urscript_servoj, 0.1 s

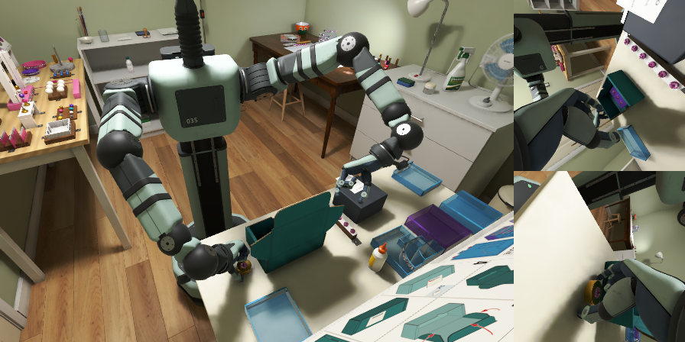R joints 96 3 33 53 -14 -67 -145, 526 9 11, 17 39 -90, -91 41 1, 38, tips 12 4 104, 13 73 105, 5 37 63, -8 34 56. L joints 136 46 4 81 -24 -70 -166, 514 308 171, 55 -48 -68, 77 60 20, 31, tips 13 -9 104, 13 -69 105, 5 -37 62, -8 -34 55. Torso joints 741. Base. Camera 919 -78 670, -73 24 -63, 31 95 0
servoj([1.6707, 0.0493, 0.5688, 0.9291, -0.2359, -1.1676, -2.5279]) # right
rq_move(134) # right
set_thumb([0.012, 0.004, 0.104]) # right
set_index([0.013, 0.073, 0.105]) # right
set_middle([0.005, 0.037, 0.063]) # right
set_ring([-0.008, 0.034, 0.056]) # right
servoj([2.3712, 0.7984, 0.0666, 1.4152, -0.4171, -1.2184, -2.9053]) # left
rq_move(157) # left
set_thumb([0.013, -0.009, 0.104]) # left
set_index([0.013, -0.069, 0.105]) # left
set_middle([0.005, -0.037, 0.062]) # left
set_ring([-0.008, -0.034, 0.055]) # left
set_torso([0.741])
set_base([0.000, 0.000, 0.0000])

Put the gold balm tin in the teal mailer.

servoj([1.6550, 0.0429, 0.5719, 0.9091, -0.2333, -1.1755, -2.5278]) # right
rq_move(137) # right
set_thumb([0.012, 0.005, 0.105]) # right
set_index([0.013, 0.074, 0.105]) # right
set_middle([0.005, 0.037, 0.062]) # right
set_ring([-0.008, 0.033, 0.055]) # right
servoj([2.3634, 0.7995, 0.0736, 1.4066, -0.4171, -1.2232, -2.9032]) # left
set_base([0.000, 0.000, 0.0001])
